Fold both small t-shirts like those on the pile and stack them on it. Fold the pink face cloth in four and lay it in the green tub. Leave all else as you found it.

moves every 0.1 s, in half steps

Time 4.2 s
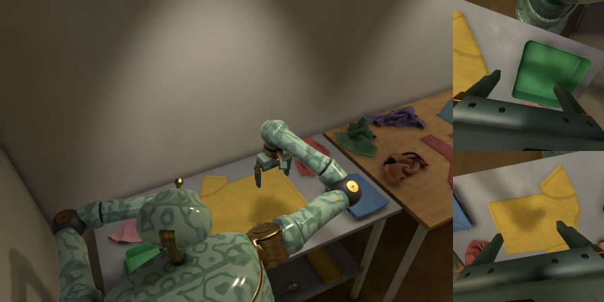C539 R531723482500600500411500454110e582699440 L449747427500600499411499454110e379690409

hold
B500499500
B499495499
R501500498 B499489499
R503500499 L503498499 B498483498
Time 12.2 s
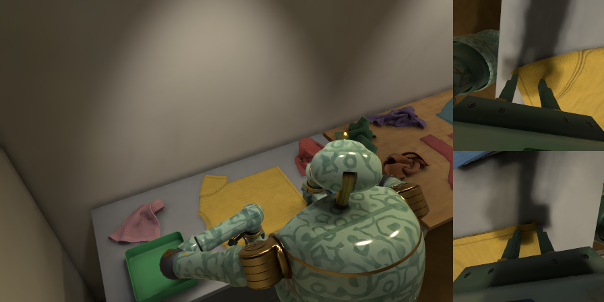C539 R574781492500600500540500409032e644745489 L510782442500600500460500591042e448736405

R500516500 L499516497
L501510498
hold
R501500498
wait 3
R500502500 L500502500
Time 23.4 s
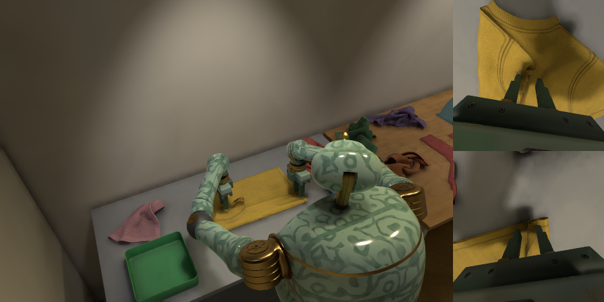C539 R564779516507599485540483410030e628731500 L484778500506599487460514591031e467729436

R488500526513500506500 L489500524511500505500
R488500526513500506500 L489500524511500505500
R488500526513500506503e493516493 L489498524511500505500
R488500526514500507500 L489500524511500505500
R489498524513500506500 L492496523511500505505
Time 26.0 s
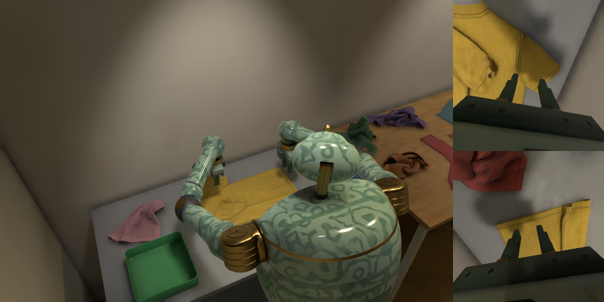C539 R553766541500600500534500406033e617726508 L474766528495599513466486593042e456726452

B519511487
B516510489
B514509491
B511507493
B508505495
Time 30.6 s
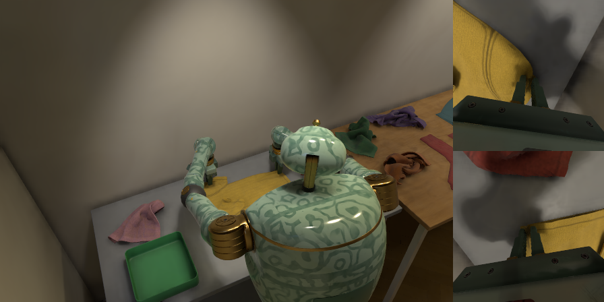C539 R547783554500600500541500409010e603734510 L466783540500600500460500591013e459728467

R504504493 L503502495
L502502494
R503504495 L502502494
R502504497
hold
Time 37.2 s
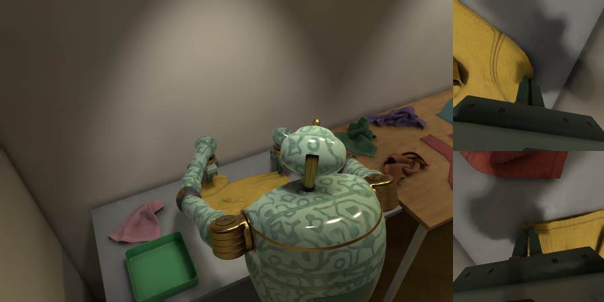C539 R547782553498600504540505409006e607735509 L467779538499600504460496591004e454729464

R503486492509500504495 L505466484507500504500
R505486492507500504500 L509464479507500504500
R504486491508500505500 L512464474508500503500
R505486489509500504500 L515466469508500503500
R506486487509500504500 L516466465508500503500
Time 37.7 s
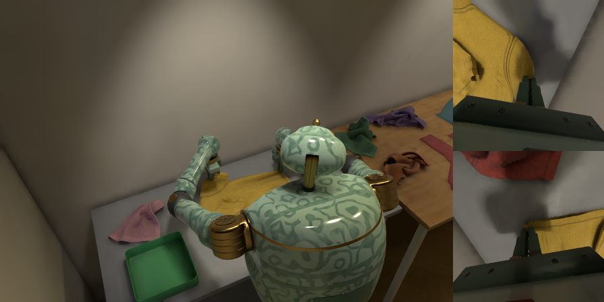C539 R548779551494599512540514409004e613736508 L470770532495599511460487591004e447729459

R506486487511500505500 L518468462509500504500
R507488486511500505500 L521470457509500504500
R509488482511500505500 L523474450508500505500
R508490481511500505500 L524478449508500505500
R508492481511500505500 L524484449508500503500
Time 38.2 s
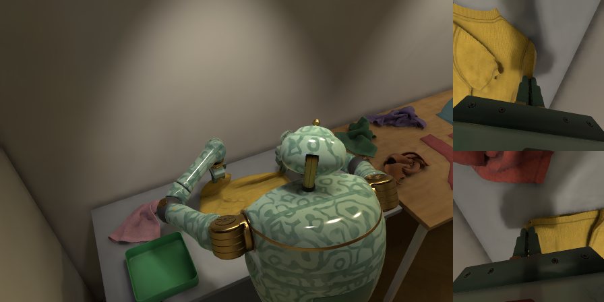C539 R550776547490597522539524411004e620737507 L475763521491598520461478589004e439728452

R509494479511500505500 L525488447509500504500
R510496481511500505500 L525494447509500504500
R508496481511500505500 L525500447509500504500
R508500481511500505500 L523508450509498504500
R507502483511500505500 L522512455509500504500
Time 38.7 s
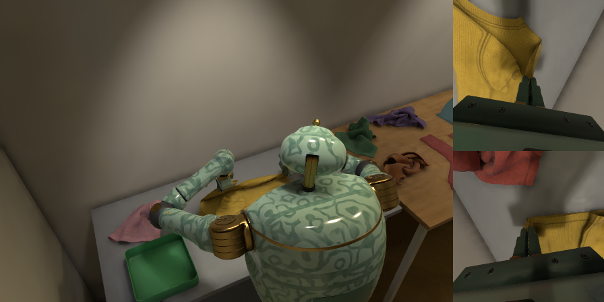C539 R552775542486594532538535414004e627740504 L481762507487595529461469587004e433728446

R507504486511500505500 L519516460507500504500
R506504487509500504500 L518520462507500504500
R506506487509500504500 L515522467509500504500
R505506489508500505500 L513524473509500504500e503530481
R504508491508498505500 L511526479507500504500
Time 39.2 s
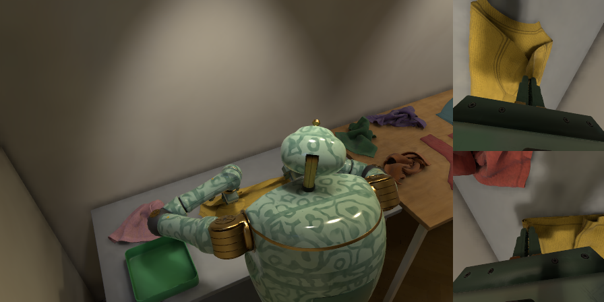C539 R553776539482590540536544418004e632743500 L485768498484592536463461584004e433732442

R502508494509498504500 L509528482507500504500
R502508494509500504500e508518484 L506528487508500503500
R501508496509500504500 L502528489508500503500
R501508498508500503500 L502524494507500504500
R501508498506500502500 L502520497505500503500
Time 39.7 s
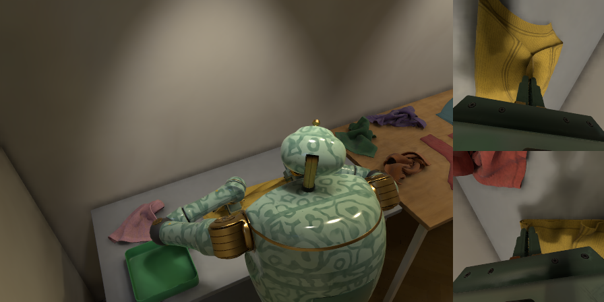C539 R554779538479586547535551422004e634746496 L487775495481589542464454581004e434738438

R501504498503500502500 L501512498
L501504498
hold
R500500500
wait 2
R501500498497500498500 L502500494498500499500
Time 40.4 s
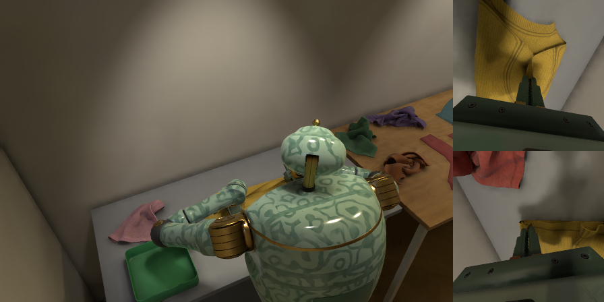C539 R554779538478585548535553422004e635746496 L487777495481589542464454581004e434740437

R502500494492500497510 L504502491493500496510
R503498492486500493505 L504502491487500494506
R503498492478500490506 L504500491481500492510
R503498492474500488500 L505498492479500491500
R504498491473500487506 L505498492481500490517
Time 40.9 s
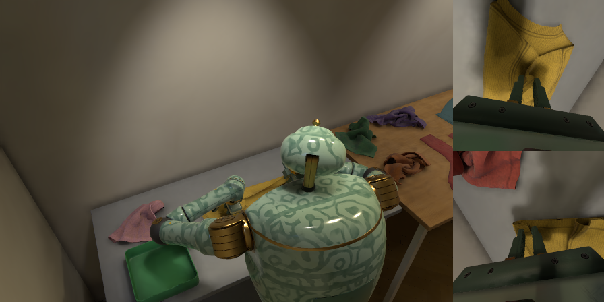C539 R554779537484592535538538416015e631744499 L488777492486594531462466586019e434737439

R505498489473500487500 L504498491481500490500
R505498489474500488500 L502498489479500491500
R507498483479500491500 L507498483483500493500
R508500477483500493500 L511500476486500493503
R510500473487500494500 L514500471487500494500
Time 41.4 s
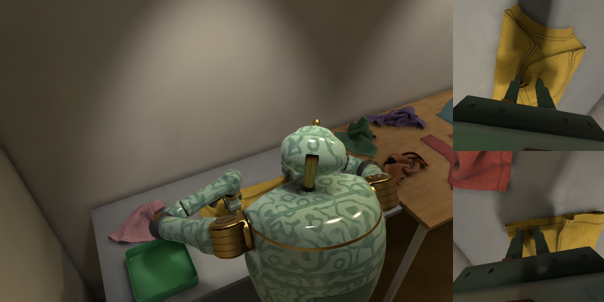C539 R556779533493599515540517410022e628739504 L490777489493599515460483590031e433734441

R512500474487500494500 L514502471487500494500
R512500474487500494500 L514502471487500494500
R510500473487500494500 L511500472487500494500
R511500472486500493500 L513500470486500493500
R510496473487500494504 L511498472487500494505
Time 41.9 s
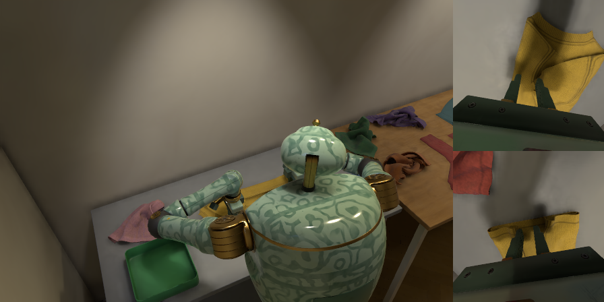C539 R559779526498600503541504409022e628736505 L493777481499600504460496591031e433733441

R508482484 L505484474492500497500
R505468489497500498504 L496466476497500498503e489478498
R503458495 L493456478e485472497
R503458495500500500503 L493456478500500500503e484468499
R503458495 L493456478e486464500
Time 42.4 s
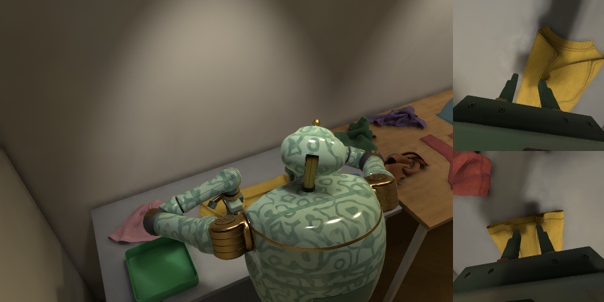C539 R560772523500600500541500409033e629730508 L492769475500600500460500591042e429727441

R505460496 L494458480
R502472497 L495472485
hold
hold
hold
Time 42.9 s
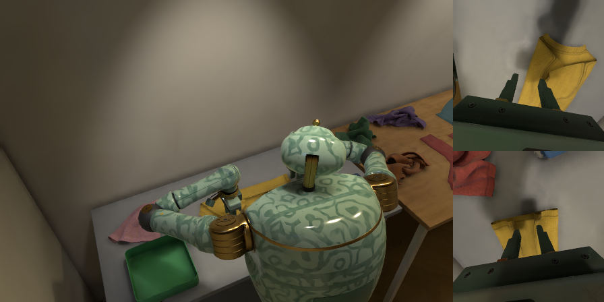C539 R560766523500600500541500409033e630726509 L491764472500600500460500591042e427722440

hold
R497500498 B500499500
R492500497 B500497499
R486500496e484506502 B500494498
R482498495e479506503 B500492498
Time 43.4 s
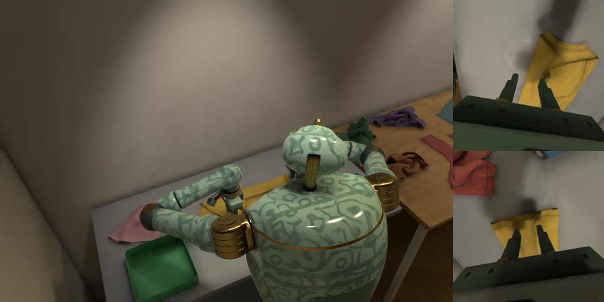C539 R560766523500600500540500409033e630726510 L493764473500600500460500592042e429722441

R477498495500498500500 B500490498
R471498493 B499488497
R467500492 B499487497
R465500491500498500500 B499485496
R465498491 B500485496
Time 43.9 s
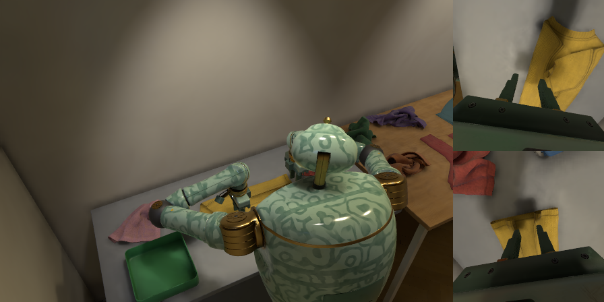C539 R560766523501600500541500409033e630727512 L500764475500600500461500592042e435722444

R463498490500498500500 B500484496
R462500489 B500484496
R461500491 B499484496
R463498490502498501500 B499484496
R465498491e468506501 B499485497
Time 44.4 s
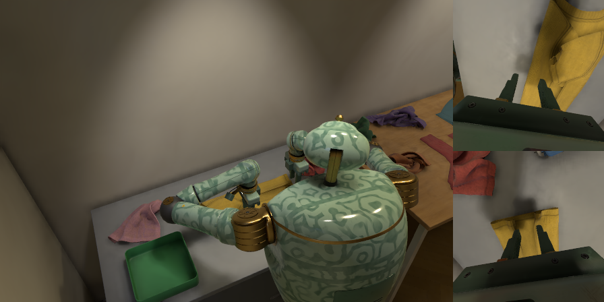C539 R560766523500600500541500409033e630726515 L509764478500600500462500593042e444722448

R468498491499498502500e468508501 B500486497
R471500493 L500500500 B500488497
R477498495500498500500 B500490497
R480498494 B499492498
R487498494 B499495499
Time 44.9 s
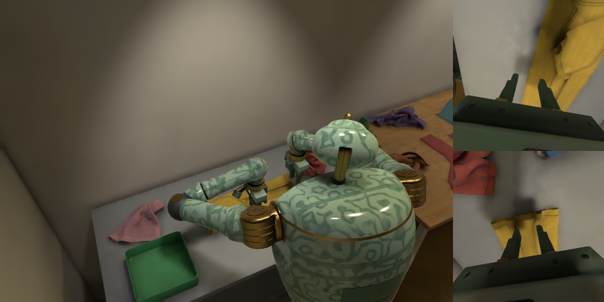C539 R560766523500600500541500409033e630726516 L516764480500600500463500593042e450722451

R491500496 B500497499
hold
R500500500
hold
hold
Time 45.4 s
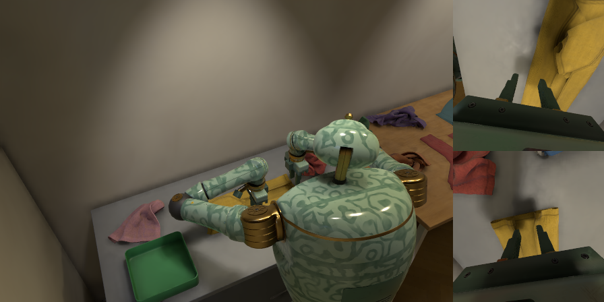C539 R560766523500600500541500409033e630727517 L516764481500600500463500593042e451722451

hold
R501500496500514500500 L497496515500514500500
R504498491500528500500 L493492529500528500500
R505498489500534500500 L494490539500534500500
R506498487500536500500 L494488542500534500500
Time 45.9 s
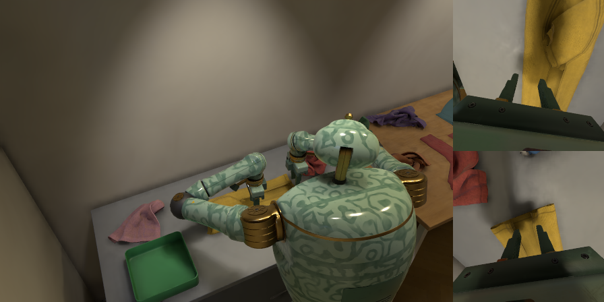C539 R560766521500600500523500403033e631725517 L515763487500600500481500598042e452722453

R504500486500534500500 L496488546500532500500
R504500486500534500500 L498488551502534501500
R504500486500534500500 L501488553502534501500
R505500484500536500503e506494502 L504488555502534501500e528510530
R507500483500536500500e506496502 L511488560500534500500e535512535
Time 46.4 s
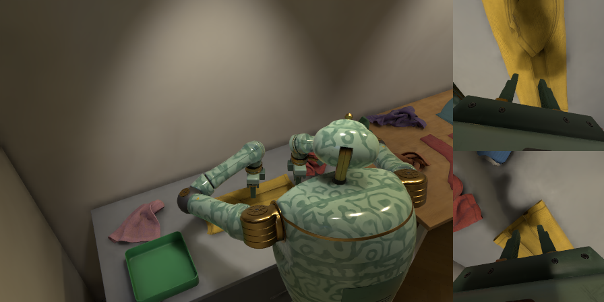C539 R561767517500600500491500400036e633722518 L515760501500600500512500599042e457723459

R507500483500534500500e506494502 L515492560500532500500e540512538
R507500483500534500500 L520492561502532501500
R505500482500534500500 L524494561502534501500
R505502482498534499500 L529494562502534501500e546498540
R507504483498534499500 L533498560502534501500e546490540
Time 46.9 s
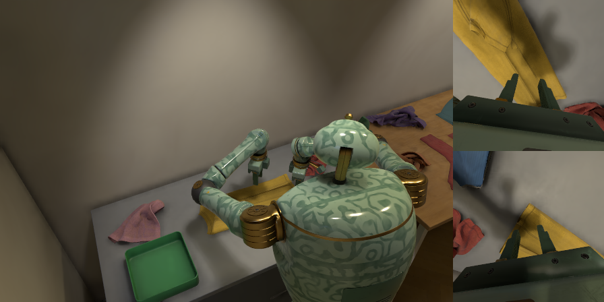C539 R563767513500600500461500408036e634720519 L521758517500600499541501591042e469725470

R507504483500534500500 L538500559500534500500e552496537
R508506481500534500500 L542502556501534498500
R505506482500536500500 L545506551503532499500
R505508482500536500500 L548512548503534499500e560502530
R503510485500534500500 L549514546502534501500
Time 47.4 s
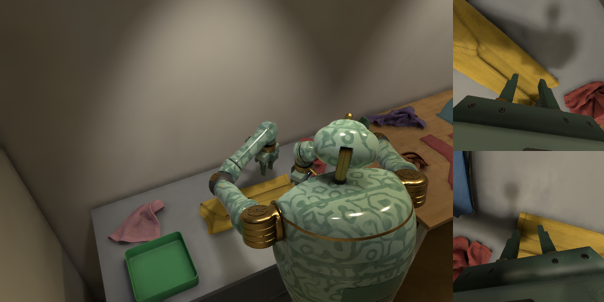C539 R564769509500600500434500425036e635718519 L532760531500600499567501574042e484725479

R505510489500534500503 L547516541502532501500
R504512491500534500500e504506498 L548520536503534499500
R504512491500534500500 L546524532503534499500
R500514493500534500500 L541528525502534501500
R501514496500534500500 L538532518502532501500
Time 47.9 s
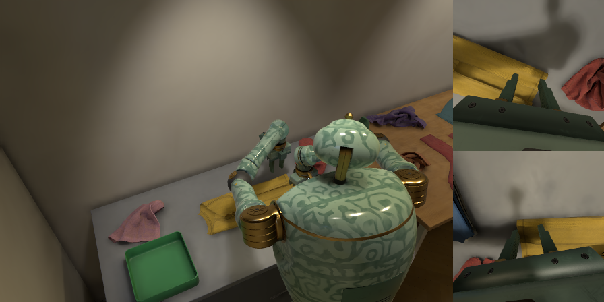C539 R565773507500600500414500449039e636719519 L544766539500600499586501550042e501728483

R499512497500528500500 L532534514503526499500
R500510500500522500500 L528538509501522498500
R500510500500512500500 L518536505
R500510500 L512534500502504501500
L507520497
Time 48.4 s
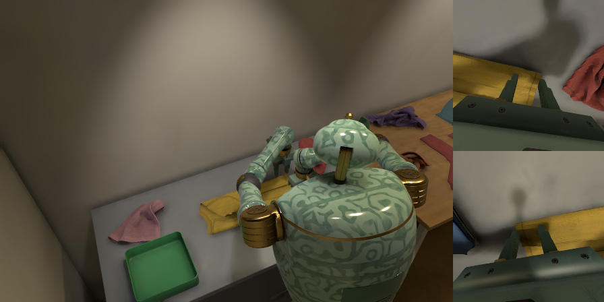C539 R565776507500600500408500461039e636719519 L549775541500600500592500539042e509732482

L504506498
hold
hold
R500512500 L498512499
R499526497 L499526497
R499534497 L501534498
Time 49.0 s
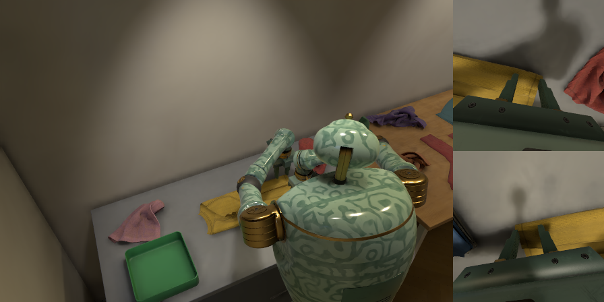C539 R564778507501600500408500461039e636721518 L549778541500600500592500539042e509733481

R501530498 L501532498
R501522498 L499522497
R501512498 L499512497500500500497
R499506497 L497506498500500500508
R497506498500502500496 L494506498500500500504
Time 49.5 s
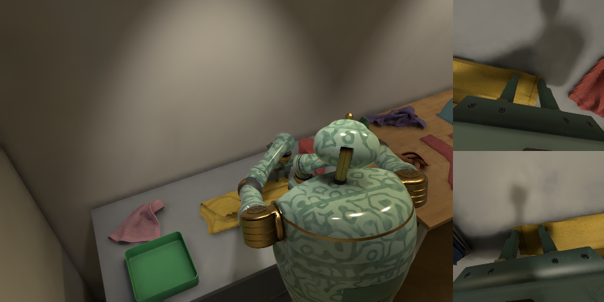C539 R564783507500600500408500461039e636724517 L549783541500600500592500539040e510735480

R495506497e497512498 L492506497
R493506496499500502490 L492504497500500500504
R493506496 L492504497
R493506496500500500495 L492506497499500502494
R493506496 L491504496
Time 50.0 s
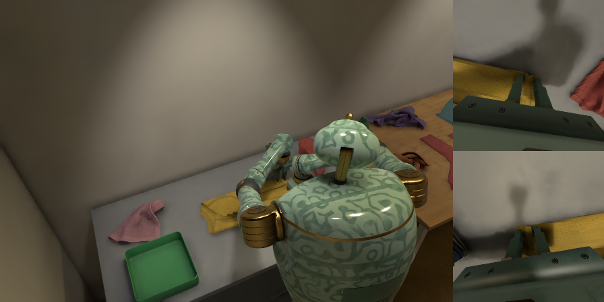C539 R563783506500600500408500461023e634725517 L548783540500600501592500539023e508736480

R495506497500500500494 L491504496499500502494
R495506497 L491506496
R493506496500500500494 L492506495500500500494
R492506497 L492504495
R492506497497500501496 L492504497498500499496
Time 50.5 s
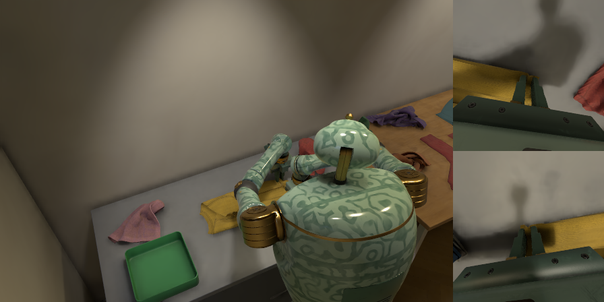C539 R562783505500600501408501461012e633725517 L546783539500600501592500539012e506737479

R493506496 L492506497
R495506497 L492504497
R497506498500500500500
L497504498499500502497
hold
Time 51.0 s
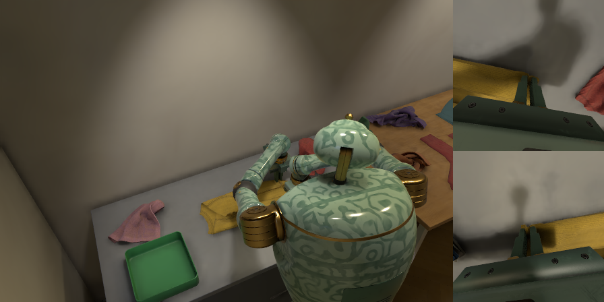C539 R560783505500600500408500461009e632725517 L545783539500600500592500539007e505737479

hold
hold
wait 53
R497490498501500498500 L497490498501500498500
R495474497502500497500 L492472497503500495500
R492460495502500494500 L491456496503500495500
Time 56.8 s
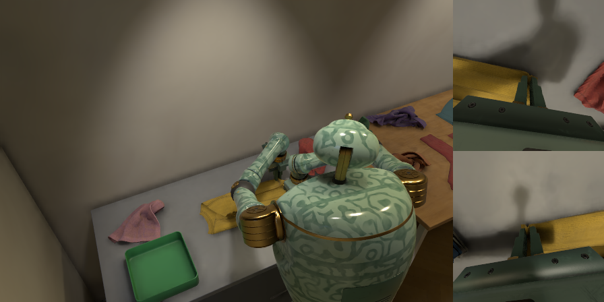C539 R560779505502600501408502461009e630723518 L544779539502600501592498539007e503737479

R490450493503500492500 L490448493502500494500
R484446492503500492500 L486444493502500494500
R478444490503500495500 L479446491502500494500
R473446490503500495500e460456503 L473446490502500494500e463486498
R470450487502500494500 L470448487502500494500
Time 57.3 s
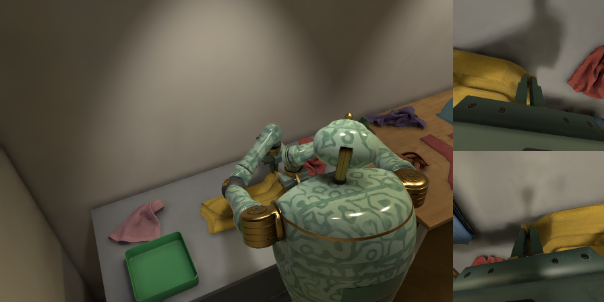C539 R554765502507600504408508462008e621710520 L539765537507600503592492538007e495733479

R468454486502500494500 L468454486502500494500
R468460486502500494500 L467460485503500495500
R470468487502500494500 L469466485503500495500
R474474488503500495500 L474474488502500494500
R484484492 L486484493501500496500
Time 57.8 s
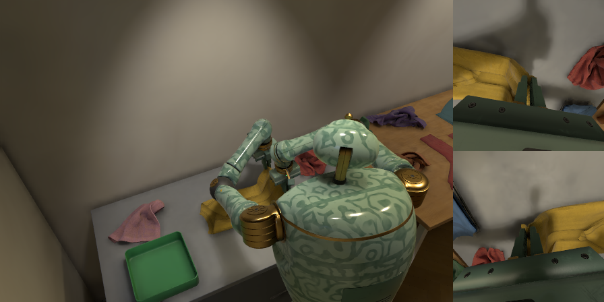C539 R547757499512599506409514462008e609700518 L531757534512599506591486538007e484729477

hold
hold
hold
hold
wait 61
B500503500
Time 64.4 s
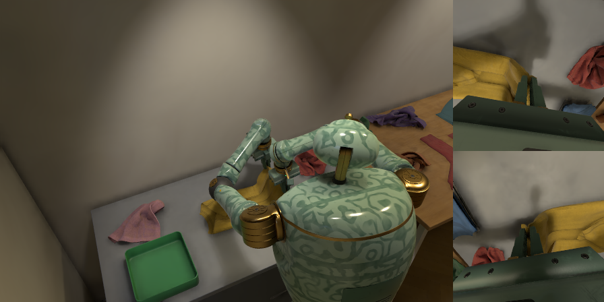C539 R546756499512599506408513462008e608699518 L531756533513599505591486538007e484729477

B499510500
B497522500
B496533500
B495543500
B494549500
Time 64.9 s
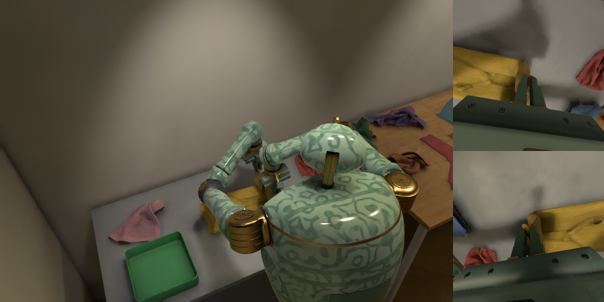C539 R535756494512599506408513462008e597699513 L519756529512599505591486538007e472729472

B493554500
B493555500
B493554500
B494550500
B495544500
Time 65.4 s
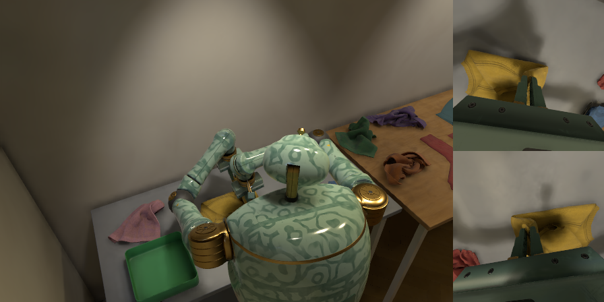C539 R509756484512599506408514462008e571699503 L494756518513599506591486538007e446729461

B496535500
B497524500
B498512500
hold
hold
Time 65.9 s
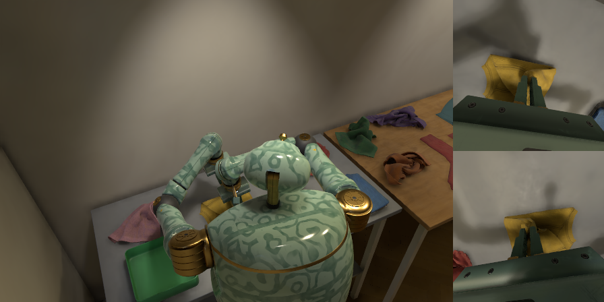C539 R498756479512599506408514462008e561699498 L483756514513599506591486538007e436729457

hold
hold
hold
hold
R492506495502500497500 L492506495502500497500
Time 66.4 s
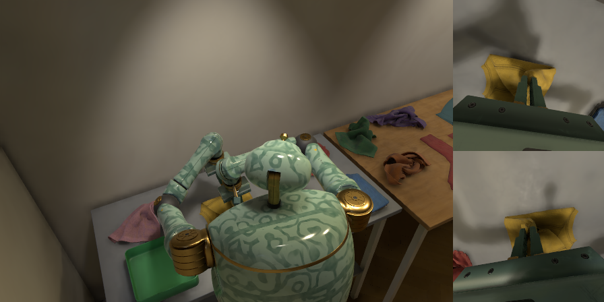C539 R499756479512599506408513462008e561699498 L484756514513599505591486538007e436729457

R481512490502500494500 L481512490503500495500
R469518485503500492500 L471520486503500492500
R468522486504500493500 L470524487503500492500
R468528486504500493500 L470530487503500492500
R467532485504498493500 L471532486504500493500
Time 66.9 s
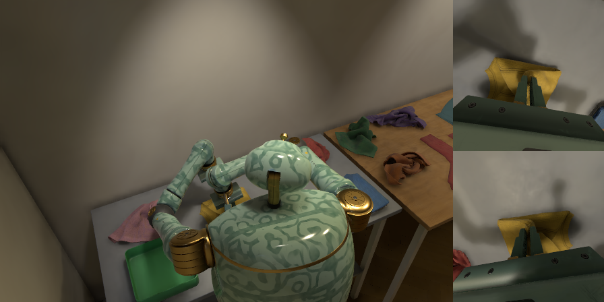C539 R492762477518598508409520463008e550700494 L477762511519598508590480538007e430736450

R467536485503498492500 L471536486504500493500
R469538485504500493500 L473540487502500494500
R476538489504500493500e465530477 L478538490502500494500
R481536492503500495500 L484538492504500493500e502540468
R486534493502500494500 L488534492504500493500e506538468
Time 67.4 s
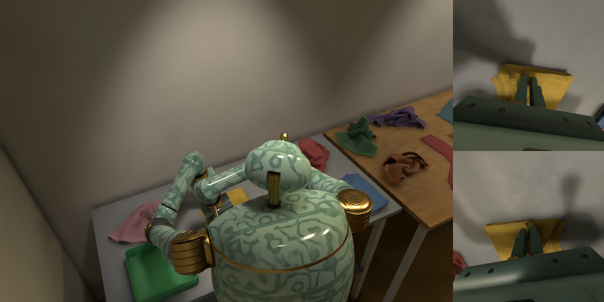C539 R485772474525596511411528463008e539707488 L471772508525596511589473537007e428746442

R489528495503500495500 L493528496504500493500
R495518497502500497500 L497516498
R498506499501500498500
R501500498 L500500500500500500500
hold
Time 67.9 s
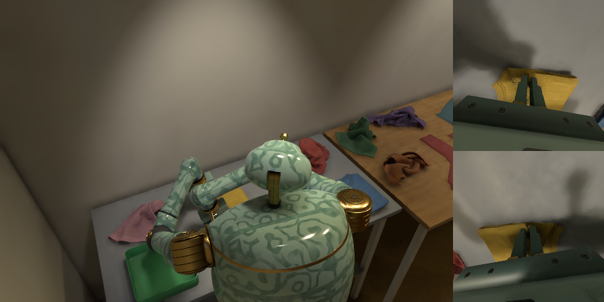C539 R483776473528595512412531463008e536709485 L470776508528595513588469537007e429750438

hold
L501498498
Le477480502
Le456460505
L500498500e451448506
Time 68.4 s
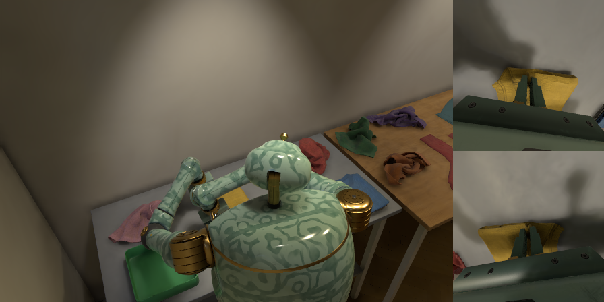C539 R483776473528595512412531463008e536710485 L470776508528595513588470537007e424746439

Le455444506
Le458442506
Le461442508
L500496500e467440510
L500496500e477452506
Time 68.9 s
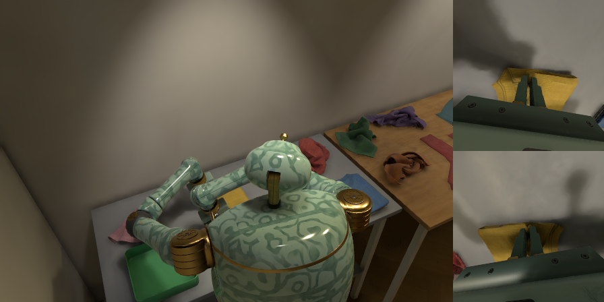C539 R483776473528595512412531463008e536710485 L470776508528595512588470537007e414731441

Le489474502
hold
hold
R497500498498500506500 L498500499497500505500
R493500496495500511511 L495500497495500511513
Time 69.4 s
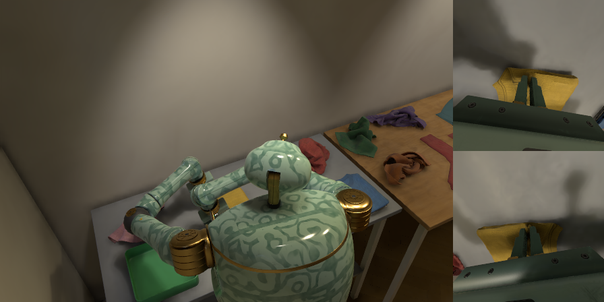C539 R483776473526596512411528463008e537710486 L469776508526596511588472537010e413728442

R493500496493500514500 L493500496495500516500
R492500497493500514514 L492500495495500516509
R492500495495500516500 L492498495493500514500
R490500493495500516500 L492498495493500514500
R486500493494500513500 L486500493494500513500
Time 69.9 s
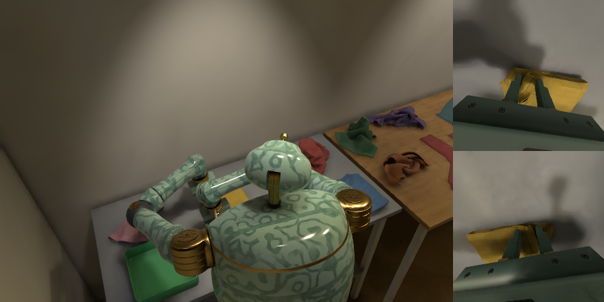C539 R480776472513599506409514462030e542713489 L467776506513599506591486538030e415724445

R479500491495500511500 L478502490496500509500
R476502489496500509500 L474502488497500508500
R474502488496500509503 L476502489496500509503
R476502489497500508500 L478502490496500509500
R476502489496500509500 L478502490495500508500
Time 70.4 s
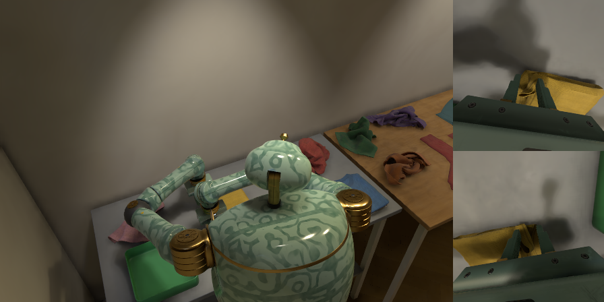C539 R474777469505600502408505461033e541716487 L461777504505600502592495539033e414722445

R476502489496500509500 L476502489495500508500
R478500490496500509507 L478498490496500509507
R492488495e501506498 L492486495
R504474501499500502506 L506474502499500502507
R511466505 L514468504
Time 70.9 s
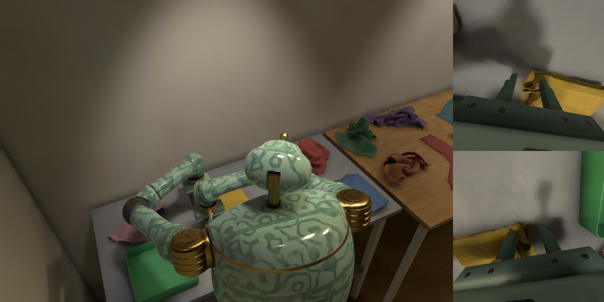C539 R471774468500600500408500461046e541718487 L458774503500600500592500539047e413719445

R513470506500500500505 L517468507500500500504
R519480510 L523480508
R528492511500500500504 L532492514500500500504
R533498515 L536500514
R532500514 L534498513
